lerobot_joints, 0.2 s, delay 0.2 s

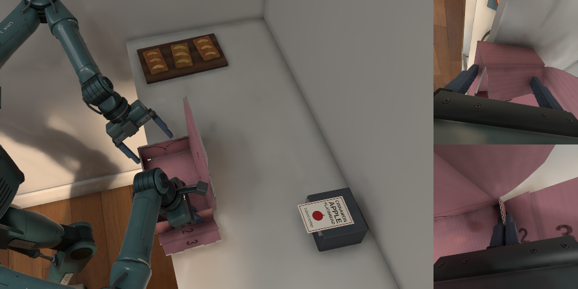R joints 86 33 -96 103 -121 76 -104, 526 -111 887, 44 -2 -90, -1 -100 2, 3. L joints 103 48 -113 125 -120 48 7, 458 101 933, 48 -36 -80, 88 21 44, 101. Torso joints 359. Base. Camera 438 -666 1932, 15 58 -80, 97 -26 -1
{"right_j1.pos": 86.0, "right_j2.pos": 33.0, "right_j3.pos": -96.3, "right_j4.pos": 103.3, "right_j5.pos": -121.1, "right_j6.pos": 76.1, "right_j7.pos": -104.2, "right_grip.pos": 3, "left_j1.pos": 103.3, "left_j2.pos": 48.4, "left_j3.pos": -112.5, "left_j4.pos": 125.1, "left_j5.pos": -119.6, "left_j6.pos": 48.4, "left_j7.pos": 6.6, "left_grip.pos": 92, "t1.pos": 359.3, "forward.pos": 0.0, "left.pos": 0.0, "turn_left.pos": 0.0}

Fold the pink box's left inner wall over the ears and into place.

{"right_j1.pos": 85.0, "right_j2.pos": 32.0, "right_j3.pos": -97.4, "right_j4.pos": 101.7, "right_j5.pos": -121.0, "right_j6.pos": 75.5, "right_j7.pos": -105.4, "right_grip.pos": 0, "left_j1.pos": 104.0, "left_j2.pos": 39.7, "left_j3.pos": -111.3, "left_j4.pos": 113.2, "left_j5.pos": -95.1, "left_j6.pos": 51.2, "left_j7.pos": -11.3, "left_grip.pos": 81, "t1.pos": 358.2, "forward.pos": 0.0, "left.pos": 0.0, "turn_left.pos": 0.0}
